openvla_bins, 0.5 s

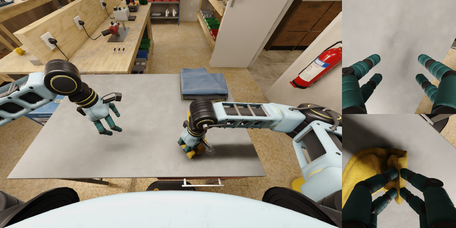R 76 133 489, -5 60 80, -82 43 -38, 0, tips 19 -8 131, 19 8 132, -19 7 131, -19 -9 131. L -229 37 456, 14 57 81, 34 74 -58, 58, tips 19 37 131, 19 -37 131, -19 -37 131, -19 38 131. Base. Head 0 55. Camera 661, 0 -57 -82

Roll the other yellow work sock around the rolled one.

130 126 128 127 125 130 0 128 128 128 128 128 128 128 128 128 128 128 128 128 128 128 128 128 128 133 128 128 128 128 128 128 128 128 128 128 128 128 128 128 128 128 128
